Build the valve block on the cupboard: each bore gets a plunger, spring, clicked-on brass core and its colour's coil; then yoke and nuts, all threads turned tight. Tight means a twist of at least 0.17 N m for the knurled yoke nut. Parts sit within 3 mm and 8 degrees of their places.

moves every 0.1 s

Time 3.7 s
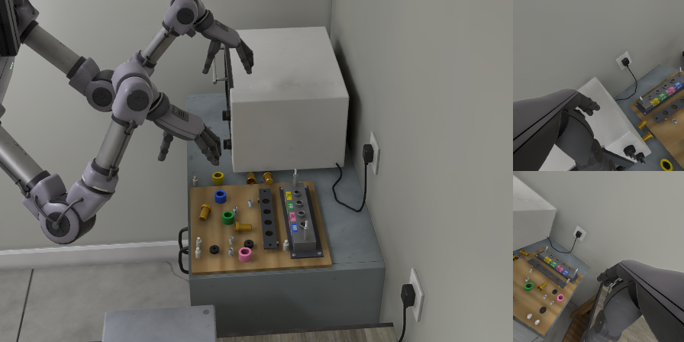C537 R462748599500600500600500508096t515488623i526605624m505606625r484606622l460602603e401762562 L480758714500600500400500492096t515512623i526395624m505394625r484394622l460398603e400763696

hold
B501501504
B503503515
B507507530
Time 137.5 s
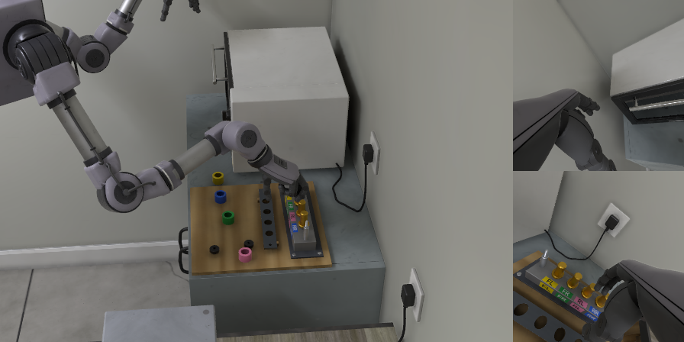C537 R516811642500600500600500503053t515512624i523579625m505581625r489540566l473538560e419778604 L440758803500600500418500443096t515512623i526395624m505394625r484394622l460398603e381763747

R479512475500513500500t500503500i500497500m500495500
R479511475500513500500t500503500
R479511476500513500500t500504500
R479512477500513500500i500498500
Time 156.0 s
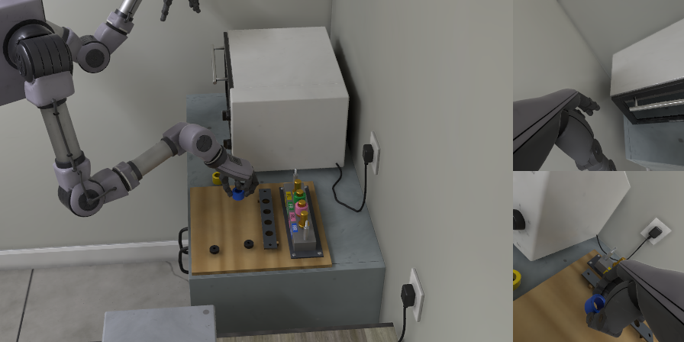C537 R489824664500600500597500525026t515526624i522568625m505567625r488541558l473538554e396791619 L440758803500600500418500443096t515512623i526395624m505394625r484394622l460398603e381763747

R546480468r500501499l500501498
R544482469t500509498i500495499m500495498
R545482468t501510498r500501499
R545482468t501511498i500494499m500494498r500501499l500501499
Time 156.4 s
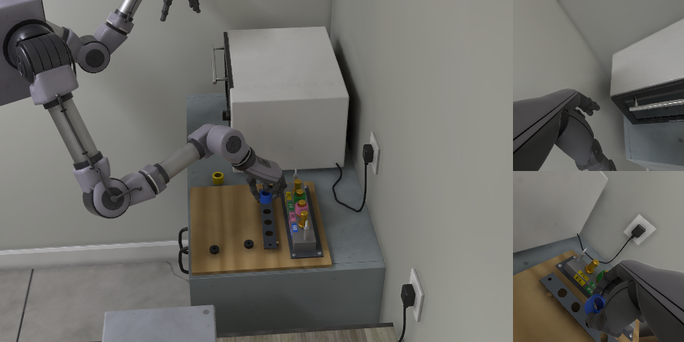C537 R508817651500600500597500525026t515526624i522567625m505567625r488542557l472539552e414782605 L440758803500600500418500443096t515512623i526395624m505394625r484394622l460398603e381763747

R545482468r500501499
R542486470
R537490474
R528498480
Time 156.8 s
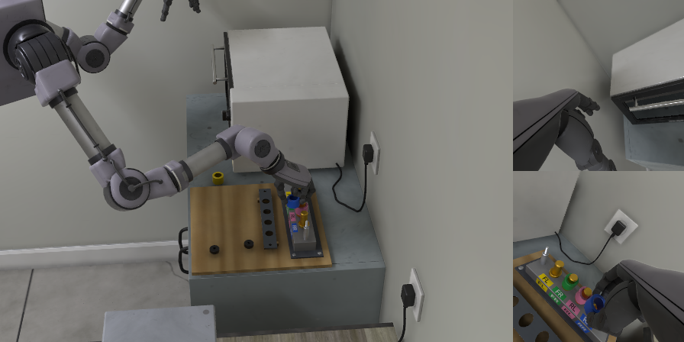C537 R525811639500600500597500525026t515526624i522567625m505567625r488543556l472540551e426772601 L440758803500600500418500443096t515512623i526395624m505394625r484394622l460398603e381763747

R520504487
R509506494
hold
Rt501507498i500496499m500496499
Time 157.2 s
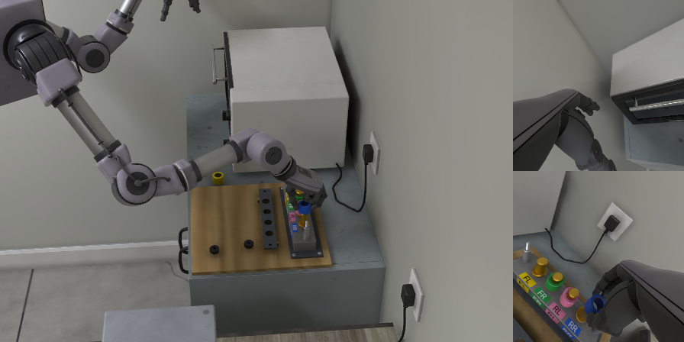C537 R530812635500600500597500525026t515526624i522567625m505567625r488543556l472540551e429771602 L440758803500600500418500443096t515512623i526395624m505394625r484394622l460398603e381763747

hold
hold
R500500499
R500501499501500499500
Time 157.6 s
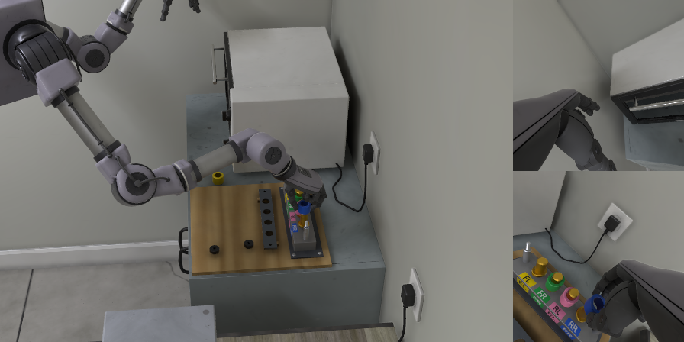C537 R530812635500600500597500525026t515526624i522567625m505567625r488543556l472540551e429771602 L440758803500600500418500443096t515512623i526395624m505394625r484394622l460398603e381763747

R500503499
R500505499
R500506500
R500506500
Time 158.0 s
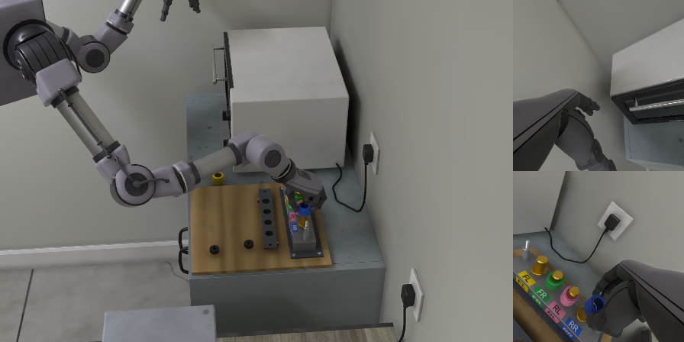C537 R530813635501600501597499525026t515526624i522567625m505567625r488543556l472540551e429771602 L440758803500600500418500443096t515512623i526395624m505394625r484394622l460398603e381763747

R500505500
R500502500
hold
hold
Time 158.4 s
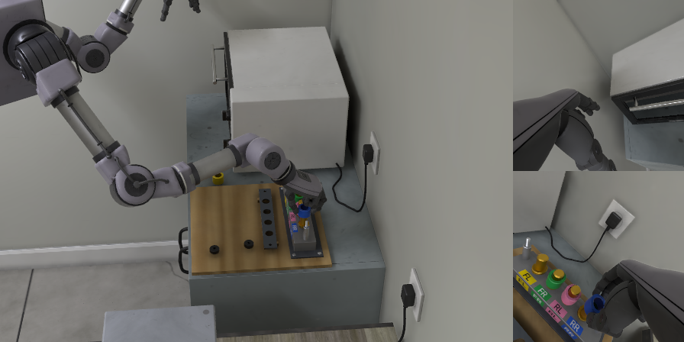C537 R530815635501600501597499525026t515526624i522567625m505567625r488543556l472540551e428772602 L440758803500600500418500443096t515512623i526395624m505394625r484394622l460398603e381763747

R500507500
R500513500
R500516500
R500515500t501506499i500497499m500497499
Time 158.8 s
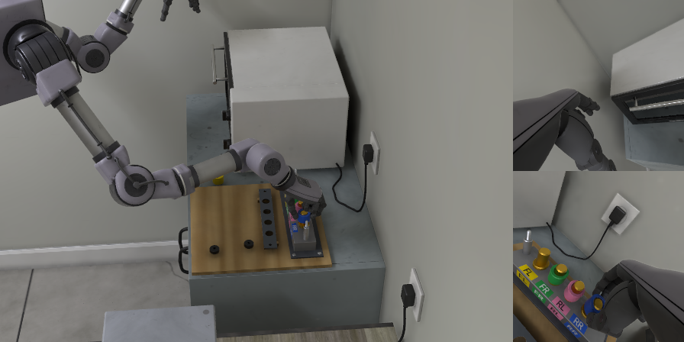C537 R530819635501600501597499525026t515526624i522567625m505567625r488543556l472540551e428773604 L440758803500600500418500443096t515512623i526395624m505394625r484394622l460398603e381763747

R500510500t500502500i500499500m500499500
R500506500t500499500i500501500m500501500
hold
R500501500t500499500i500501500m500501500
Ri500501500m500501500
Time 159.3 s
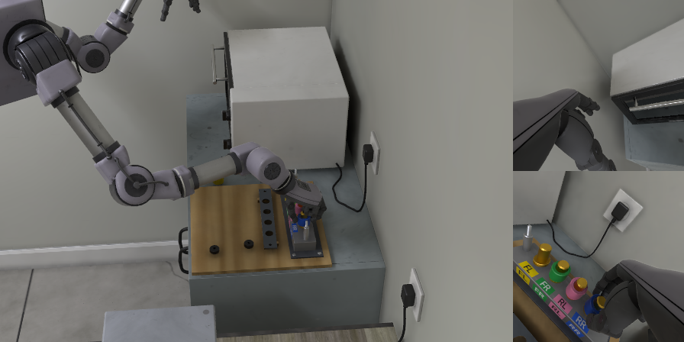C537 R530822635501600501597499525029t515524624i522569625m505568626r488543556l472540551e428774605 L440758803500600500418500443096t515512623i526395624m505394625r484394622l460398603e381763747

Rt500497500i500503500m500503500
Rt500495500i500505500m500506500r500499503l500499502
Rt500496500r500498506l500499504
Rt500498500r500497507l500499504
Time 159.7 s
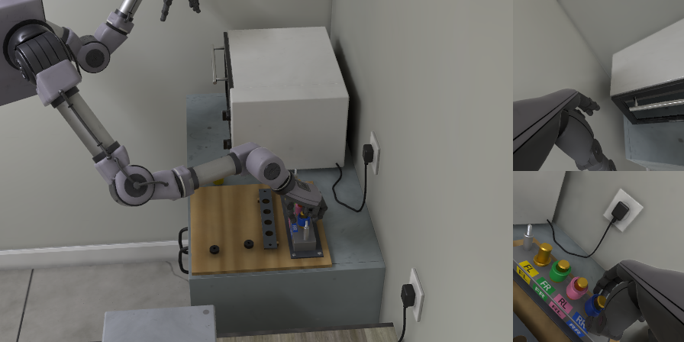C537 R530822635501600501597499525038t515520624i523573625m505574626r488541560l473539554e428774605 L440758803500600500418500443096t515512623i526395624m505394625r484394622l460398603e381763747

R500498500r500499506l500499505
R500490500t500498500i500502500m500502500r500500504l500499504
R499480501t500499500m500501500l500499504
R494470506501500501500t500499500r500500502
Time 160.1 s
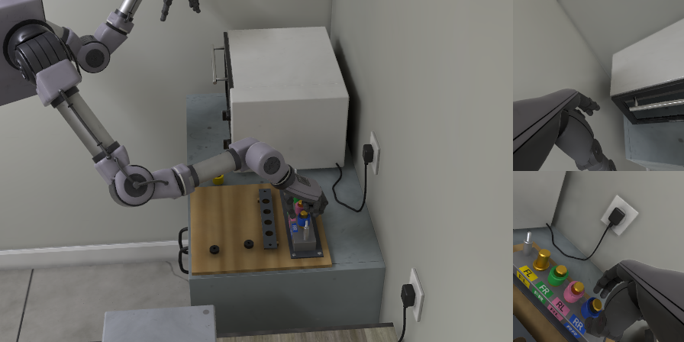C537 R530817635501600501597499525041t515519624i523575625m505575626r489540565l473538559e428773604 L440758803500600500418500443096t515512623i526395624m505394625r484394622l460398603e381763747

R487469514503500501500
R476482526505501501500
R467500535507502502500
R461512541509502503500
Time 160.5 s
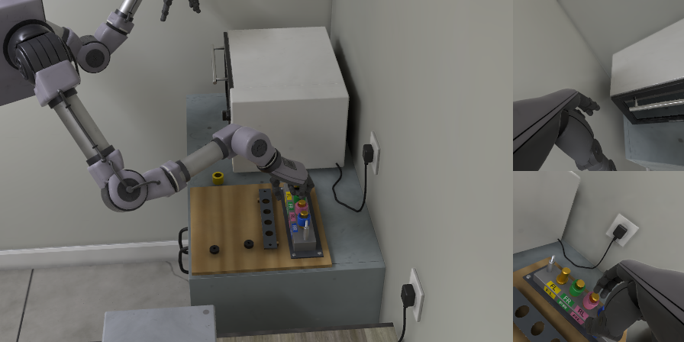C537 R519811647499600509597499523041t515519624i523575625m505575626r489540566l473538560e424774601 L440758803500600500418500443096t515512623i526395624m505394625r484394622l460398603e381763747

R461514541509501503500
R463515540509501503500
R462515540509501503500
R462514540509502502500
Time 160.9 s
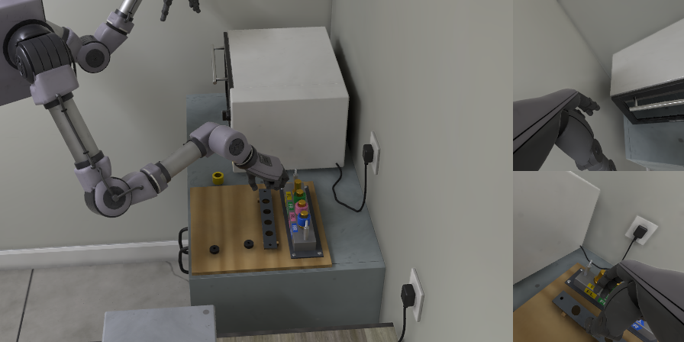C537 R503817664496598521598499521041t515519624i523575625m505575626r489540566l473538560e412783608 L440758803500600500418500443096t515512623i526395624m505394625r484394622l460398603e381763747

R461515541509502502500
R462515541509502502500
R462515541509501503500
R462514540508501502500
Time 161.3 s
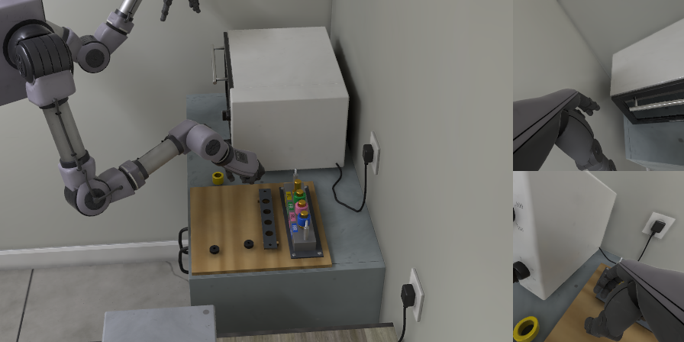C537 R488823681494594533598500519041t515519624i523575625m505575626r489540566l473538560e397791621 L440758803500600500418500443096t515512623i526395624m505394625r484394622l460398603e381763747

R462515539508501502500
R464514538507501502500
R469514534505501502500
R478513527503501501500
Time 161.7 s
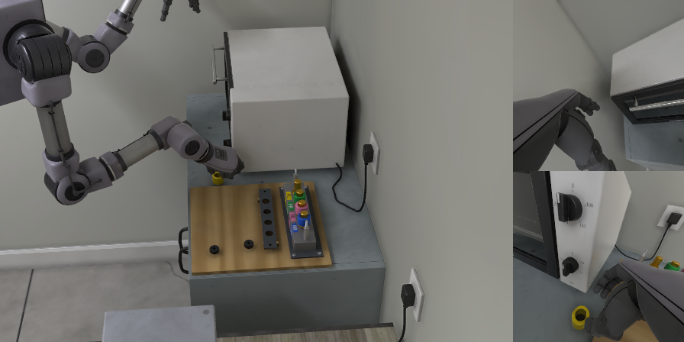C537 R474829696493591541599500517041t515519624i523575625m505575626r489540566l473538560e381794636 L440758803500600500418500443096t515512623i526395624m505394625r484394622l460398603e381763747

R486513519
R493508510501500500500
hold
hold
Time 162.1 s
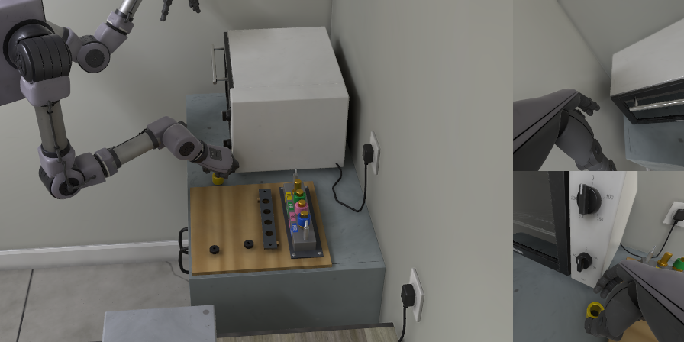C537 R471831700493591542599500517041t515519624i523575625m505575626r489540566l473538560e376794642 L440758803500600500418500443096t515512623i526395624m505394625r484394622l460398603e381763747

hold
R500505499
R500510499
R500513499499500500500
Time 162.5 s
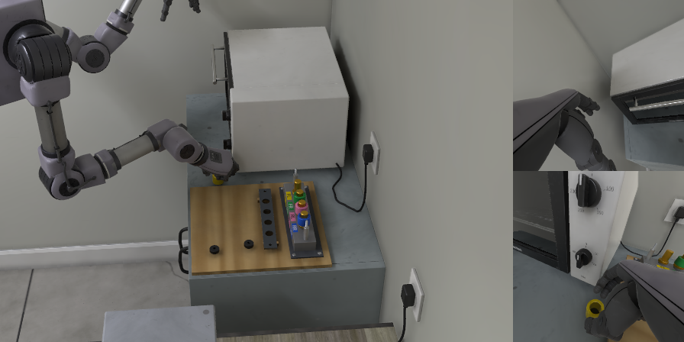C537 R471834700493591542599500517041t515519624i523575625m505575626r489540566l473538560e377794641 L440758803500600500418500443096t515512623i526395624m505394625r484394622l460398603e381763747

R500512500t500502500i500498500m500498500
R500510500t500505500i500495500m500494500
R500507500t500509500i499492500
R500504500t500504500i500495500m500494500
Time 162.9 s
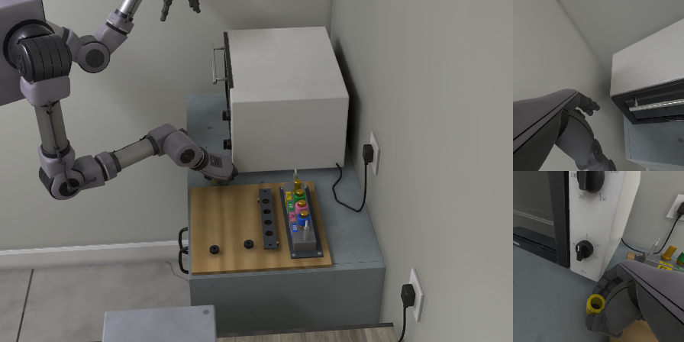C537 R471838700493591541599500517030t515525624i522570625m505570626r489540566l473538560e377794641 L440758803500600500418500443096t515512623i526395624m505394625r484394622l460398603e381763747

Rt500504500i500495500m500494500
Rt500501500i500499500m500499500
Rt501506499i500497500m500498499r500500498l500500499
Rt501511497i500496499m500497498r500500497l500500497
Rt501512497i500495498m500496498
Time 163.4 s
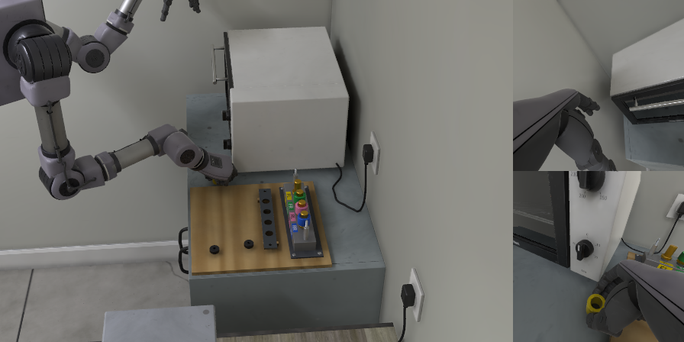C537 R471838700493591541599500517027t515526624i522568626m505568625r489540565l473538558e377794641 L440758803500600500418500443096t515512623i526395624m505394625r484394622l460398603e381763747

R501499499t501512497i499493498m500494498r500500497
R502492497r500500497l500500498
R506485493500499500500l500500498
R516479487500497500500r500500497l500500498
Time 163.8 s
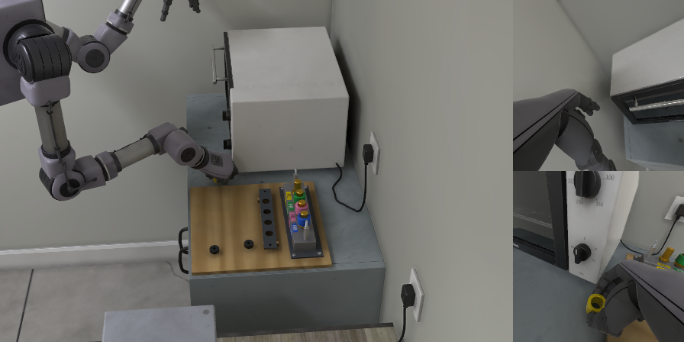C537 R472836699493591541599500517026t515527624i522568625m505568625r489540561l473538556e378794640 L440758803500600500418500443096t515512623i526395624m505394625r484394622l460398603e381763747

R528477481500495500500l500500498
R538475478500492500500
R545474476500489500500r500501497l500501498
R548475475500488500500
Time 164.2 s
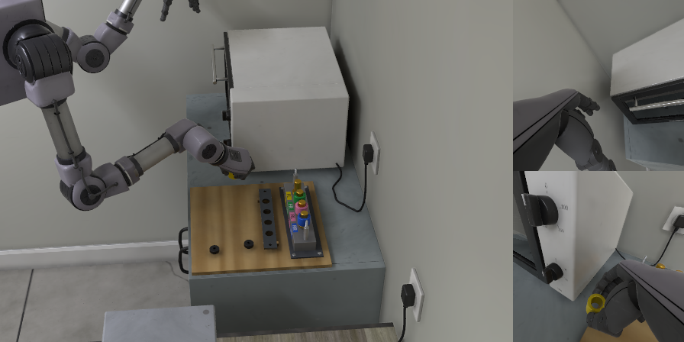C537 R486825690488591540596500528026t515526624i522568625m505568625r488541558l473538553e396793626 L440758803500600500418500443096t515512623i526395624m505394625r484394622l460398603e381763747

R547477476500489500500
R547477476501489500500t500511498r500501499l500501498
R547476476501488500500
R548476476500488500500
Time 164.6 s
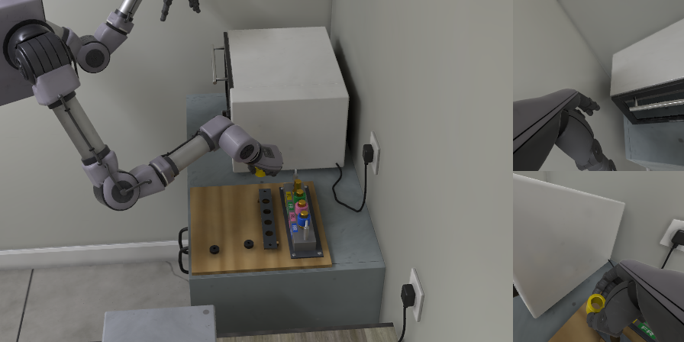C537 R505816680482591538590500543026t514526624i522567625m505568625r488542556l472540551e419783615 L440758803500600500418500443096t515512623i526395624m505394625r484394622l460398603e381763747

R548478476500488500500
R546484478500490500500
R540491480500493500500
R527502486500496500500
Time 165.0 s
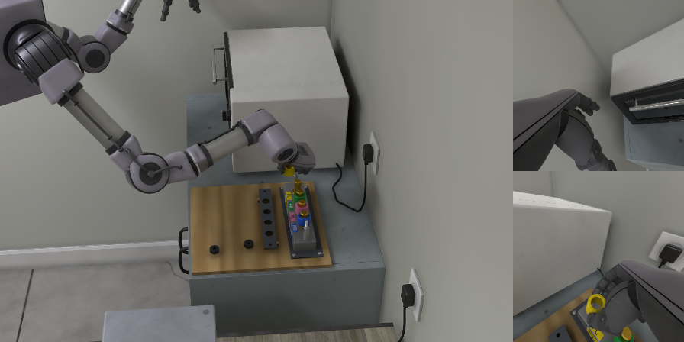C537 R523809671476591535583500556026t514526624i522567625m505568625r488542556l472540551e437771616 L440758803500600500418500443096t515512623i526395624m505394625r484394622l460398603e381763747

R517510491
R507510496
R502504500
hold
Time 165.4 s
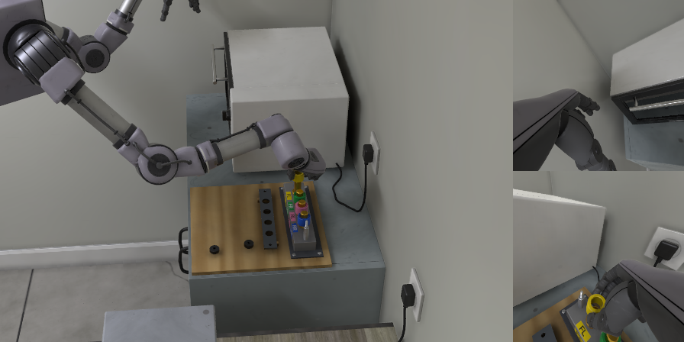C537 R528812668476590535582500557026t514526624i522567625m505568625r488542556l472540551e441768619 L440758803500600500418500443096t515512623i526395624m505394625r484394622l460398603e381763747

Rt502512497r500501500l500501500
hold
R500501500497500499500
R500501501495500499500
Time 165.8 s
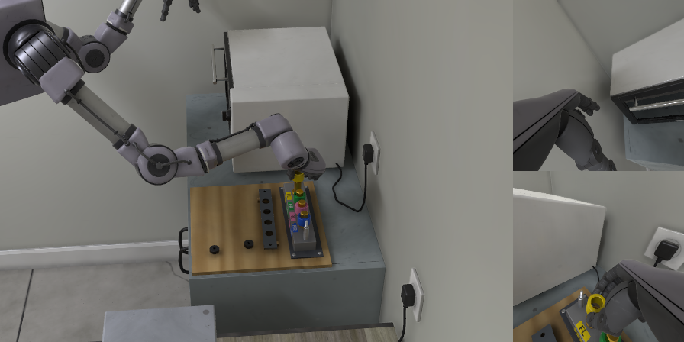C537 R528812668476591534582501557026t515526624i522567625m505568625r488543556l472540551e440768619 L440758803500600500418500443096t515512623i526395624m505394625r484394622l460398603e381763747

R500503501496500499500
R500505500
R500507499
R500506500
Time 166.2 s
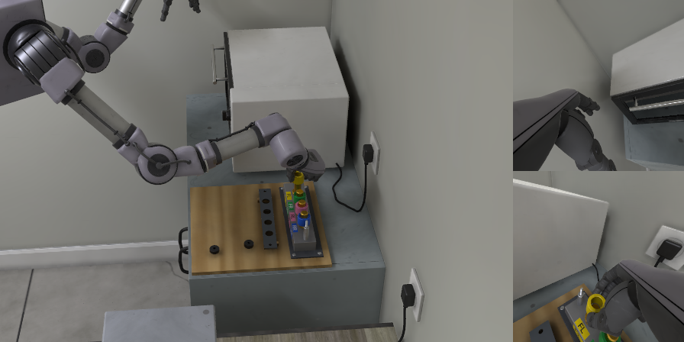C537 R527814668477592530582502557026t515526624i522567625m505568625r488543556l472541551e440769621 L440758803500600500418500443096t515512623i526395624m505394625r484394622l460398603e381763747

R500503501
hold
R500501500
hold
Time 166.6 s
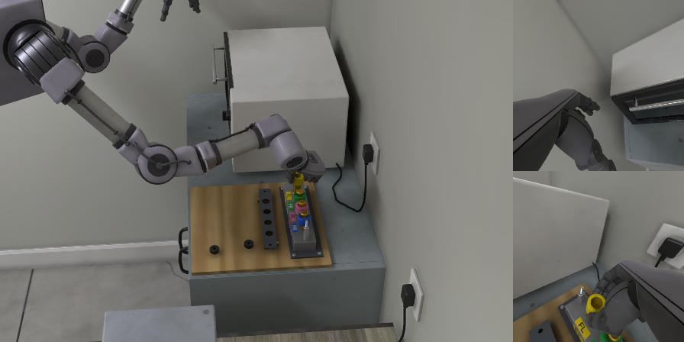C537 R528815668477592530582502557026t515526624i522567625m505568625r488543556l472541551e440769621 L440758803500600500418500443096t515512623i526395624m505394625r484394622l460398603e381763747

hold
R500505500
R500511500
R500515500
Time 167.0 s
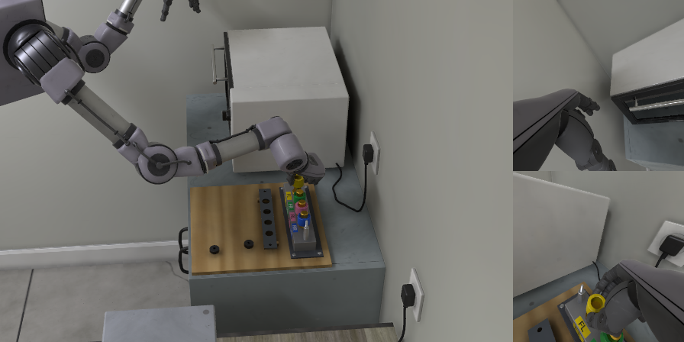C537 R527817668477592531582502557026t515526624i522567625m505568625r488543556l472541551e440769622 L440758803500600500418500443096t515512623i526395624m505394625r484394622l460398603e381763747

R500515500t501510498i500495499m500495499
R500512500t501504499i500498499m500498499
R500507500t500499500i500501500m500500499
Rm500501500
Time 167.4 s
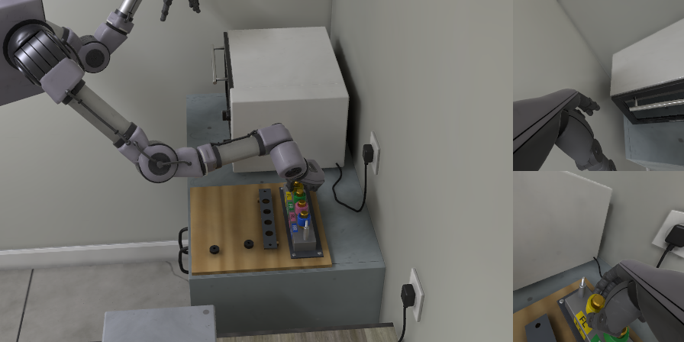C537 R527822668477592531582502557028t515525624i522568625m505568625r488543556l472541551e440770624 L440758803500600500418500443096t515512623i526395624m505394625r484394622l460398603e381763747

Ri500501500m500501500
Rt500499500i500501500m500501500
Rt500498500i500502500m500503500
Rt500494500i500505500m500506500r500499502l500499502
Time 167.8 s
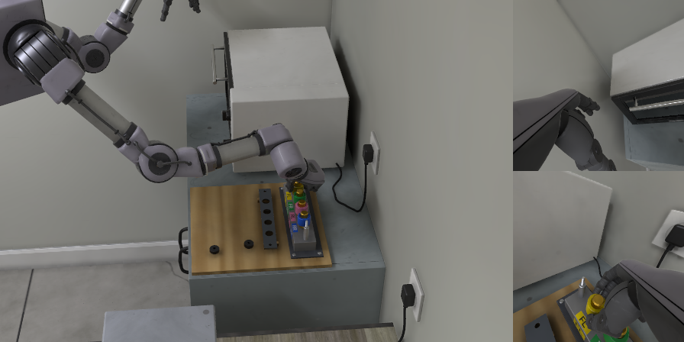C537 R528822668477592530582502557032t515523624i523570625m505571625r488543556l472541551e440770624 L440758803500600500418500443096t515512623i526395624m505394625r484394622l460398603e381763747

Rt500495500m500504500r500499505l501498505
Rt500497500r500499505l501497505
Rr500499505l500498505
R500494500t500498500i500502500m500502500r500499505l500499504
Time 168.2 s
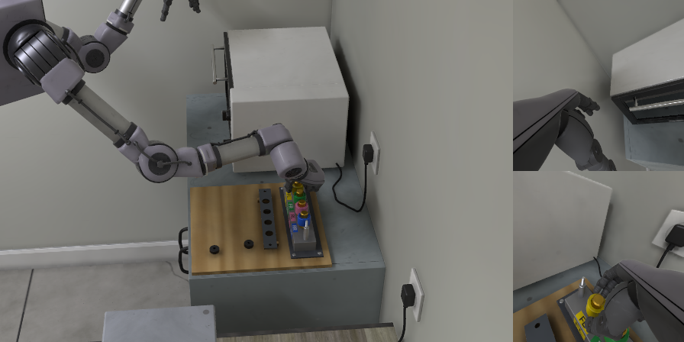C537 R527822668477592530582502557039t515519624i523574625m505574625r488541562l473537557e440770624 L440758803500600500418500443096t515512623i526395624m505394625r484394622l460398603e381763747

R500485500t500499500i500501500m500501500r500499504
R499474499499502499500t500497500i500503500m500504500r500499503l500500502
R497468498497505498500
R491467493494509497500m500502500
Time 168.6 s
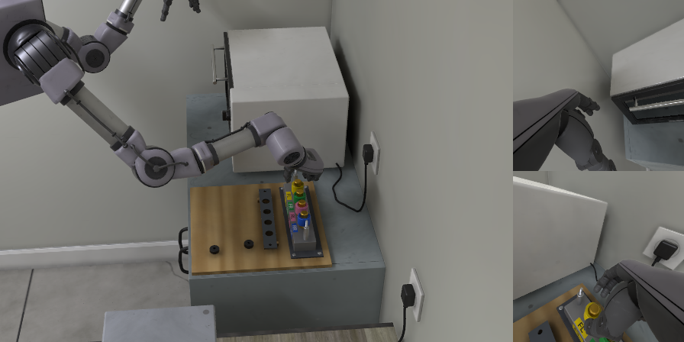C537 R527811668480594529585502553045t515517624i523577625m505578625r489540566l473537559e438770620 L440758803500600500418500443096t515512623i526395624m505394625r484394622l460398603e381763747

R484470489492512496500
R477484484491514495500
R471499481491514495500
R471514480491514496500
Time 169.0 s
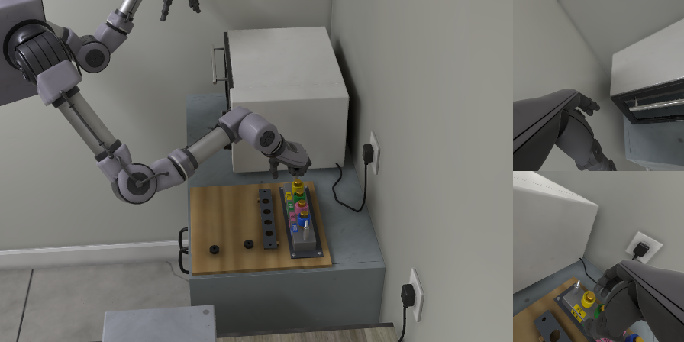C537 R518807661492598519594501535046t515516624i523577625m505578625r489540566l473537559e428775609 L440758803500600500418500443096t515512623i526395624m505394625r484394622l460398603e381763747

R472521480490515496500
R476526484490514497500
R478530487490514498500
R484532490491513498500
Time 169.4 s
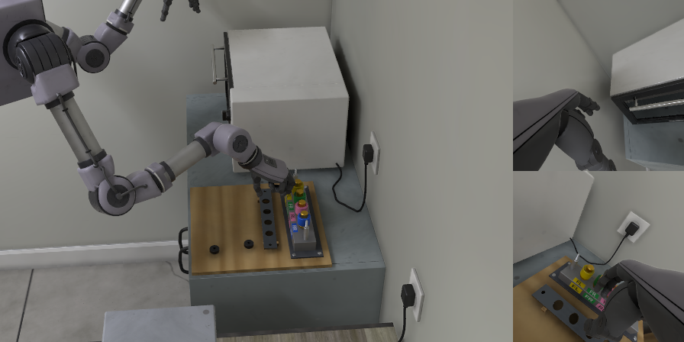C537 R508817654499600507599500515046t515516624i523577625m505578625r489540566l473537559e415782607 L440758803500600500418500443096t515512623i526395624m505394625r484394622l460398603e381763747

R489532493492511499500
R494528496494507499500
R497523498497504500500
R499515499
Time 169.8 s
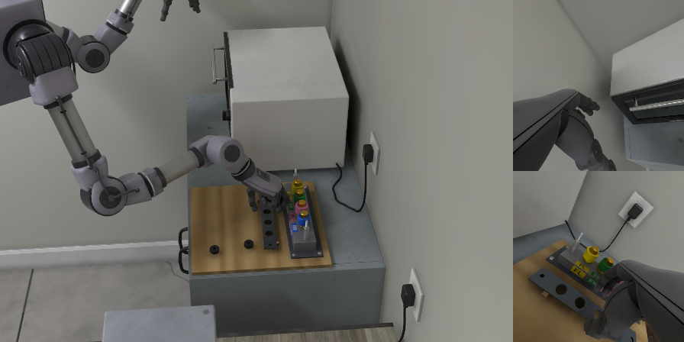C537 R506827652500600501600500506046t515516624i523577625m505578625r489540566l473537559e408787614 L440758803500600500418500443096t515512623i526395624m505394625r484394622l460398603e381763747

hold
hold
hold
R500504500499500500500
R500508500
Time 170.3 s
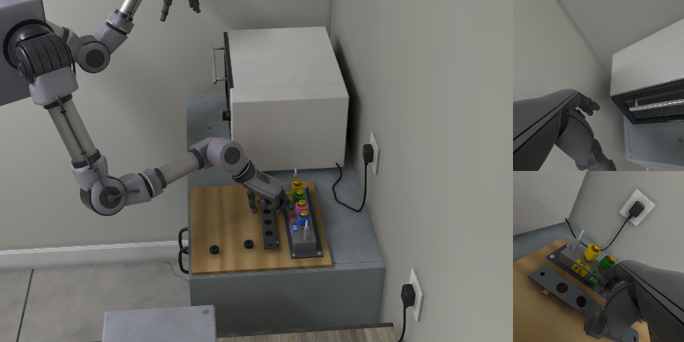C537 R506829652500600500600500506046t515516624i523577625m505578625r489540566l473537559e408787615 L440758803500600500418500443096t515512623i526395624m505394625r484394622l460398603e381763747

R500512500
R500512500500500499500t500502500i500499500m500498500
R500510500t500506500i500495500m500495500
R500507500t500509500i499492500m500492500
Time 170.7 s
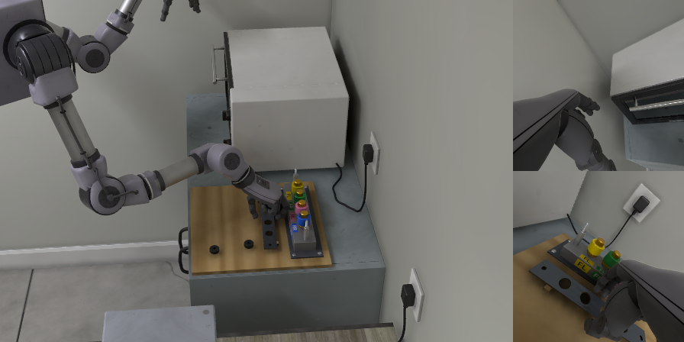C537 R506833652500600500600500506044t515517624i523577625m505577625r489540566l473537559e407788617 L440758803500600500418500443096t515512623i526395624m505394625r484394622l460398603e381763747

R500504499t500510500i499490500m500490500
Rt500502500i500499500m500499500
Rt501507498i500499499m500498499r500500498l500500498
Rt502516495i500496498m500495497r500500497
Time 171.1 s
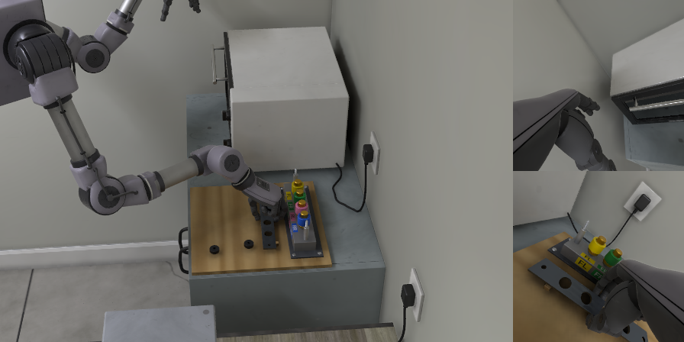C537 R506835652500600500600500506032t515524624i523571625m505571625r489540566l473537559e407788617 L440758803500600500418500443096t515512623i526395624m505394625r484394622l460398603e381763747

Rt502518494i499492498m500492497l500500497
Rt502519495i499489498m500489497r500500497
R501498501t501518495r500500497l500500498
R501492501l500500498
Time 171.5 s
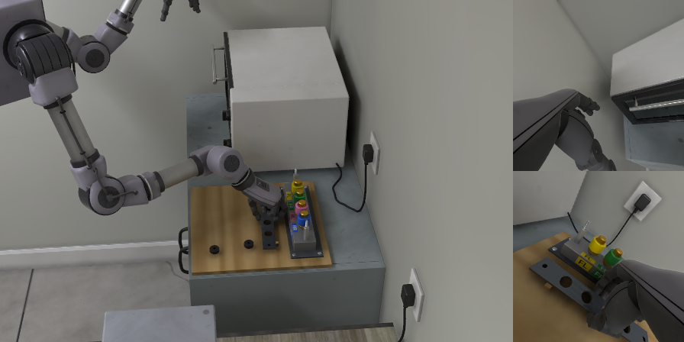C537 R506835652500600500600500506029t515526624i523570625m505570625r489540562l473537556e407788617 L440758803500600500418500443096t515512623i526395624m505394625r484394622l460398603e381763747

R501485500r500500497l500500498
R505476499
R510468500t502519495r500501497l500501498
R519462501500499500500
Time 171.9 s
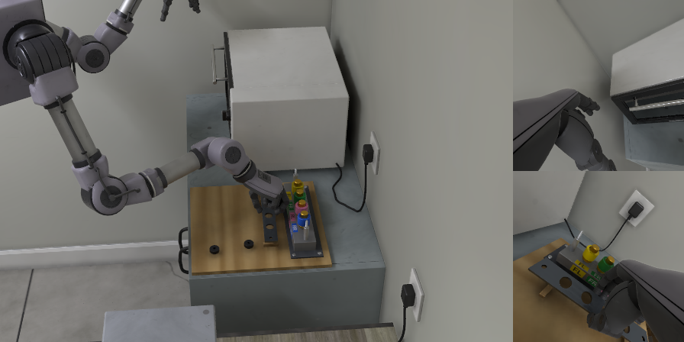C537 R508827652500600500600500506029t515526624i523570625m505570625r489540558l473538554e409787615 L440758803500600500418500443096t515512623i526395624m505394625r484394622l460398603e381763747

R526460501
R532462500500499501500r500501498l500501498
R534466501500499501500
R534475501500499500500
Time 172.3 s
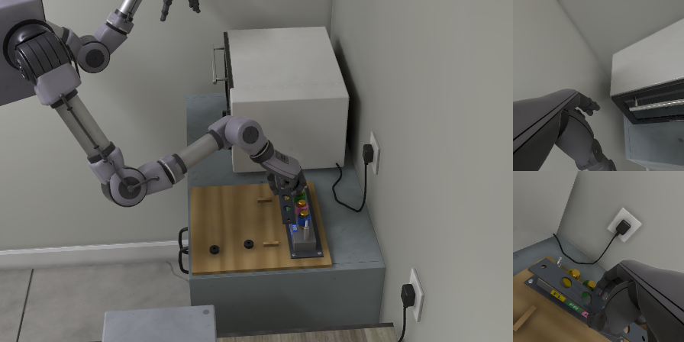C537 R520812652500600500600500507029t515526624i523570625m505570625r488542556l473539552e423781617 L440758803500600500418500443096t515512623i526395624m505394625r484394622l460398603e381763747

R530486501
R520500500r500501500l500501499
R510509500
R503510500
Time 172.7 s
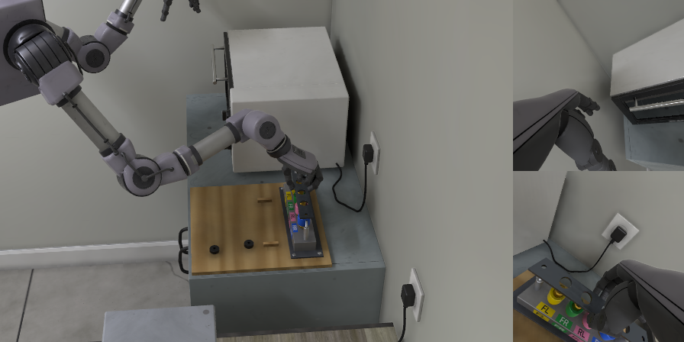C537 R528810652500600500600500508029t515526624i523570625m505570625r488543556l472540551e429778622 L440758803500600500418500443096t515512623i526395624m505394625r484394622l460398603e381763747

hold
hold
hold
R500500500500499500500
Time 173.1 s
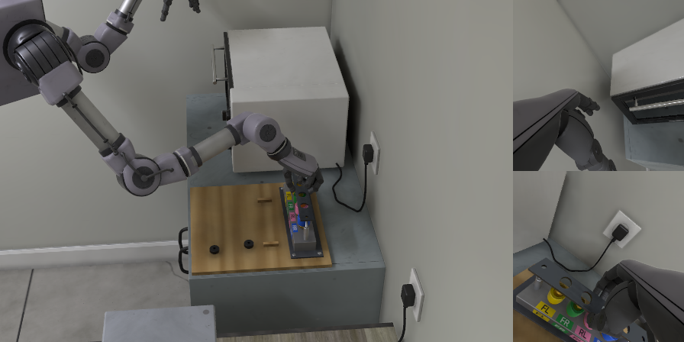C537 R529811652500600500600500508029t515526624i523570625m505570625r488543556l472540550e429778622 L440758803500600500418500443096t515512623i526395624m505394625r484394622l460398603e381763747

R500501499500499499500
R499503499499499499500
R499505499
R500505500
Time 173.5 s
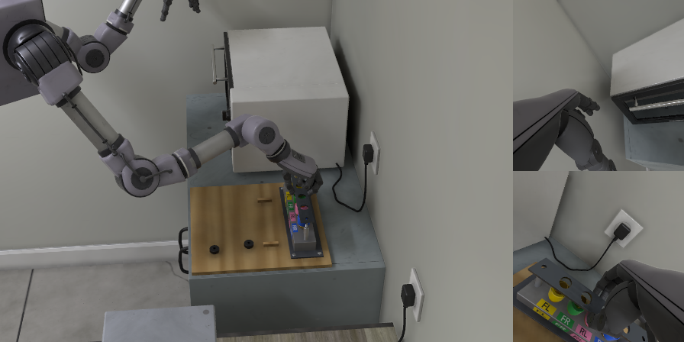C537 R528813652501600499600499509029t515526624i523570625m505570625r488543556l472540550e428779622 L440758803500600500418500443096t515512623i526395624m505394625r484394622l460398603e381763747

R501505500
R500504500
R500504500
R500505500
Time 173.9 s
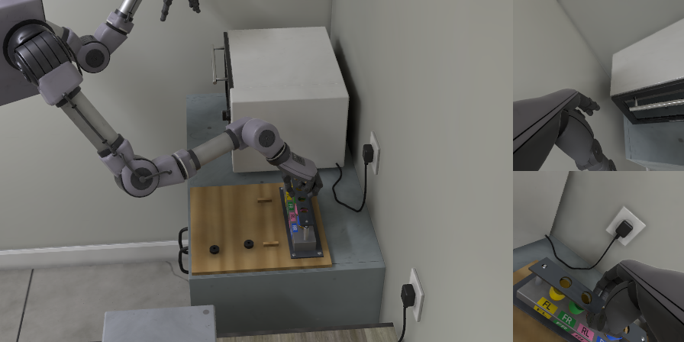C537 R528815652501600499600499509029t515526624i523570625m505570625r488543556l472540550e428779622 L440758803500600500418500443096t515512623i526395624m505394625r484394622l460398603e381763747

R500505500
R500505500
R501504500
R501504500
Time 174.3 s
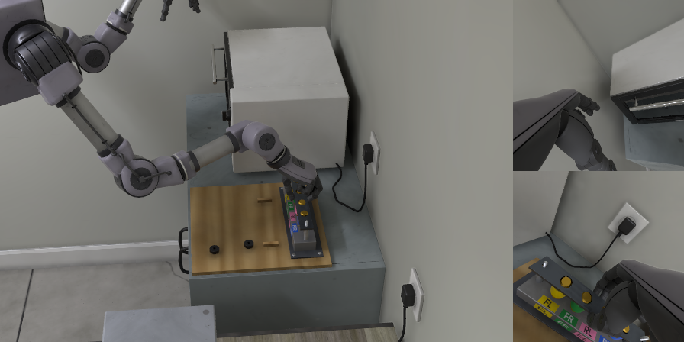C537 R528818652501600499600499509029t515526624i523570625m505570625r488543556l472540550e427780623 L440758803500600500418500443096t515512623i526395624m505394625r484394622l460398603e381763747

R500502500
R500501500
hold
hold
